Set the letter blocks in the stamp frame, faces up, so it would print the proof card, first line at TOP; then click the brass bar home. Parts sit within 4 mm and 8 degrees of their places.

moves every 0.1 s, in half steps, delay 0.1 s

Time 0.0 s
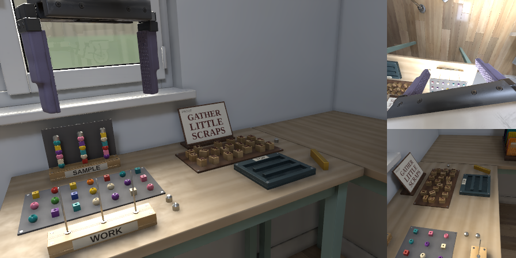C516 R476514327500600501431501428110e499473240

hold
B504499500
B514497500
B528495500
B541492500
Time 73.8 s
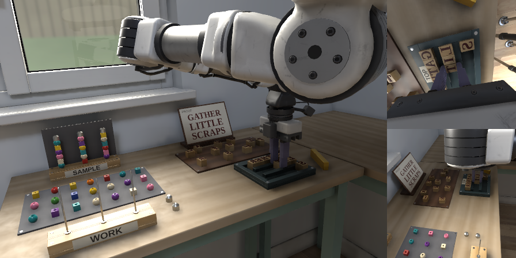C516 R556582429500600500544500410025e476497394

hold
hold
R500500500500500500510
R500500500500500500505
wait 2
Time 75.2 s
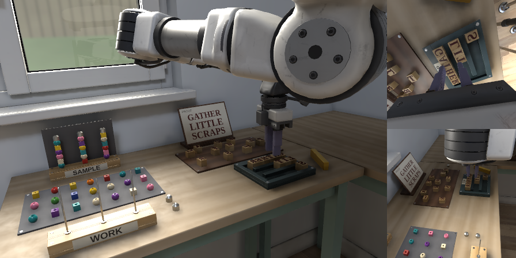C516 R552575438500600500513500401034e476494393

R475496557500572500500
R475498557500572500500
R475502557500574500500
R475506557500574500500
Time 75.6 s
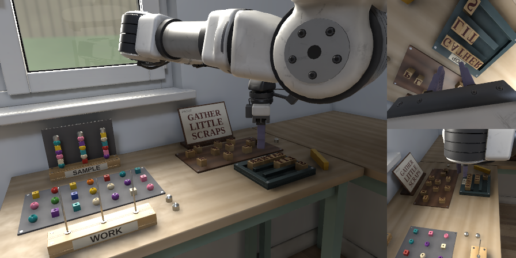C516 R547574450500600500462500408036e478496395

R475510556500574500503
R478514554500572500500
R481514546500566500500
R486512535502554500500
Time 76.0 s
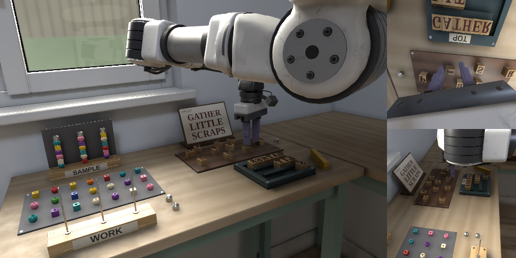C516 R542576462501600499421500439039e481499398

R489508521502536500500
R495504509500518500500
R500502502
hold
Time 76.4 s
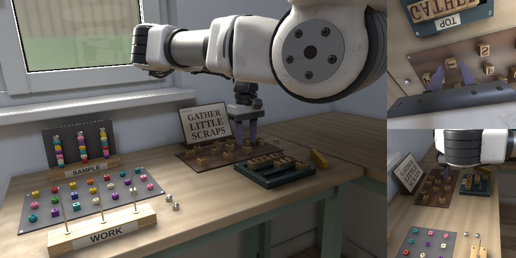C516 R540578465500600500409500458039e481500399

hold
hold
R500510500
R500520500
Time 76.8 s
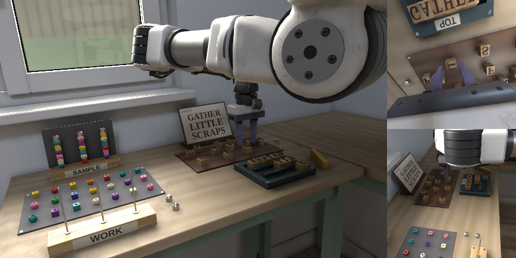C516 R540579465500600500409500458039e481501399

R500524500
R500520500500500502475
hold
R500504500
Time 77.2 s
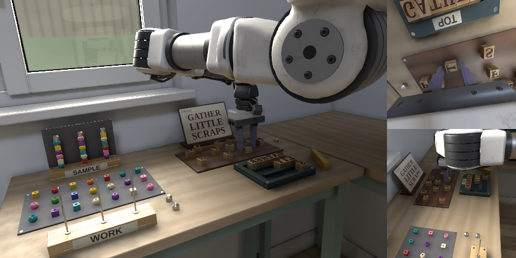C516 R540582465500600500409499458031e482503399

hold
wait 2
R500496500
R500476500
R500456496500498500500
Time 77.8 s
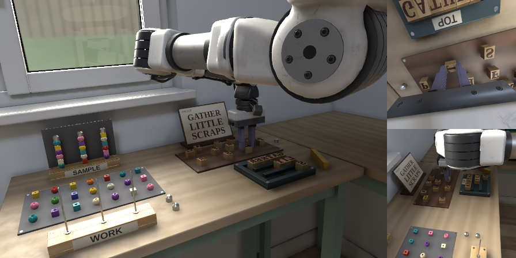C516 R540582465500600500409500458025e482502399

R504458480500484500500
R508472463500468500500
R514482451500450500500
R514486445500436500500
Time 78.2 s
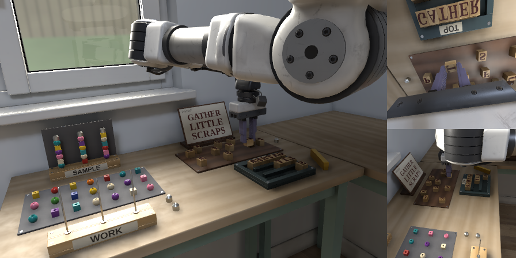C516 R542574459500600500420500440025e479497396

R517492442500428500500
R515494439500428500500
R515498439500428500500e480492480
R515500439500426500500e482498482
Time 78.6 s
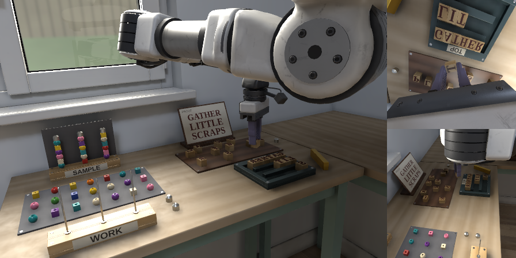C516 R545572448500600500454500411025e475494392

R515502439500426500500e486494484
R515502439500428500500
R515506441500428500500
R517508444500430500500
